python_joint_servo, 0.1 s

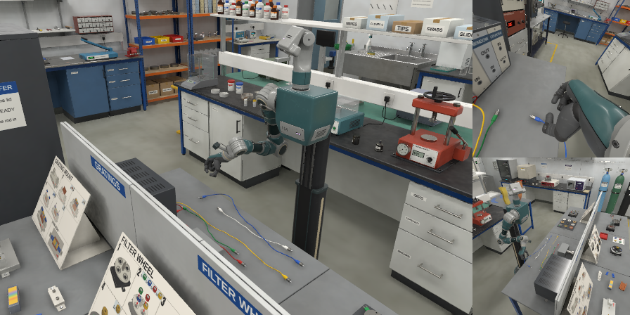R joints -29 12 1 140 -31 -96 104, 304 -310 120, 42 -6 -90, -12 -99 1, 11, tips 17 29 107, 17 66 107, 6 43 74, -10 40 66, -21 39 59. Torso joints 845. Base. Camera 1210 961 946, -59 -69 -42, -77 64 1
arm.servo_j([-0.500, 0.216, 0.014, 2.450, -0.542, -1.683, 1.818])
arm.gripper.move(0.011)
arm.move_thumb(0.017, 0.029, 0.107)
arm.move_index(0.017, 0.066, 0.107)
arm.move_middle(0.006, 0.043, 0.074)
arm.move_ring(-0.010, 0.040, 0.066)
arm.move_little(-0.021, 0.039, 0.059)
torso.move(0.845)
base.move(0.000, 0.000, 0.000)

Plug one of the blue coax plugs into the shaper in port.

arm.servo_j([-0.530, 0.202, 0.003, 2.359, -0.560, -1.582, 1.882])
arm.move_thumb(0.017, 0.028, 0.106)
arm.move_index(0.017, 0.066, 0.108)
arm.move_middle(0.006, 0.044, 0.074)
arm.move_ring(-0.010, 0.040, 0.065)
arm.move_little(-0.022, 0.039, 0.059)
